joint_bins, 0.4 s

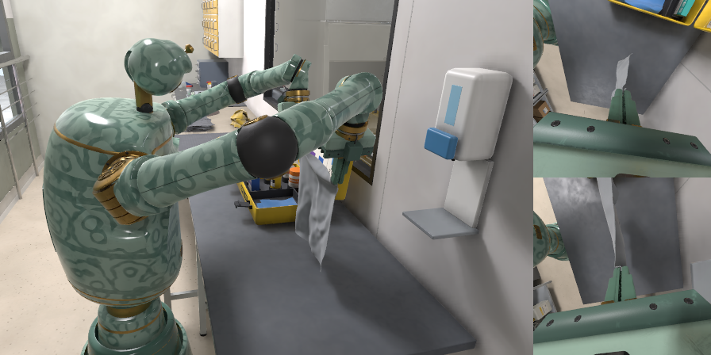R joints 131 36 -105 85 -87 104 -82, 527 -159 329, -2 26 -97, 99 11 1, 2. L joints 117 33 -81 93 147 -113 17, 502 102 328, 4 -27 -96, 99 10 1, 2. Torso joints 274. Base. Camera 223 -944 663, 16 91 -38, 99 -16 3

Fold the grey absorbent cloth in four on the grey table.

122 117 125 105 127 130 114 0 121 122 127 111 122 125 117 1 128 128 128 128
